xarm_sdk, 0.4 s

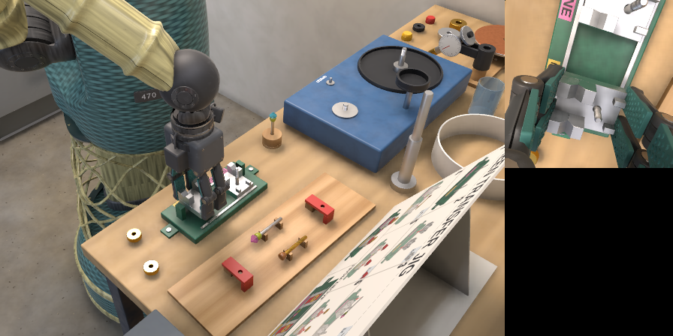R 528 22 56, 0 1 -100, 88 48 0, 55. Camera 1137 -105 697, -68 25 -68, 34 94 1
arm.set_servo_cartesian([528.3, 22.3, 55.8, -180.0, -0.3, 118.4])
arm.set_gripper_position(421)

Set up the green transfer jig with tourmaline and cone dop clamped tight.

arm.set_servo_cartesian([528.5, 22.2, 44.7, -180.0, -0.3, 118.4])
arm.set_gripper_position(332)
